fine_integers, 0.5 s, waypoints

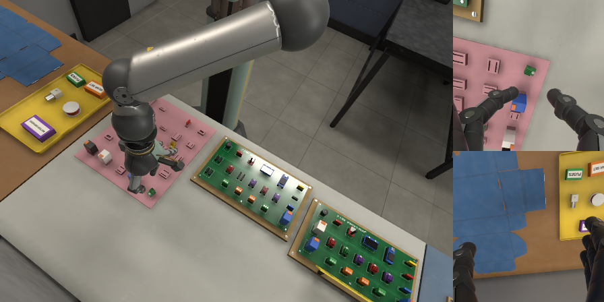R 536 -449 332, 0 0 -100, 0 100 0, 126, tips 0 -75 145, 23 74 147, 0 74 147, -23 74 147. L 609 214 98, 1 0 -100, 98 22 1, 34, tips 0 32 145, 23 -99 133, 0 -19 147, -23 -100 131. Base. Camera 795 484 728, -51 -21 -84, -56 82 13
53613,-44905,33250,-1,-31394,-23,12610,0,-7531,14509,2303,7364,14674,0,7364,14674,-2303,7364,14674,60906,21449,9781,19625,24500,126,3401,0,3221,14542,2303,-9882,13251,0,-1950,14665,-2303,-10022,13136,0,0,0

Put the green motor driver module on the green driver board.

53613,-44889,33275,1,-31400,-23,12610,0,-7528,14510,2303,7360,14675,0,7360,14675,-2303,7360,14675,60890,21397,9038,28785,14045,651,1969,0,2169,14496,2303,-10222,12924,0,-1682,14593,-2303,-10219,12938,-4,-2,-5
